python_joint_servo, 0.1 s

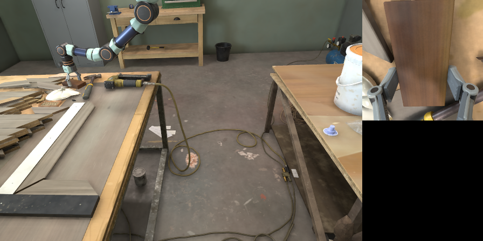R joints 96 45 55 0 -100 18, -58 -580 125, 0 0 -100, -92 40 0, 74. Torso joints 211. Base. Camera 1371 302 779, -82 -9 -56, -7 100 -6
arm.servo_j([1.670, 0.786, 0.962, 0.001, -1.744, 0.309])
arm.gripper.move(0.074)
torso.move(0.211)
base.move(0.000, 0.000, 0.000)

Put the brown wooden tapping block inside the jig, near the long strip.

arm.servo_j([1.669, 0.783, 0.968, 0.000, -1.746, 0.311])
arm.gripper.move(0.064)
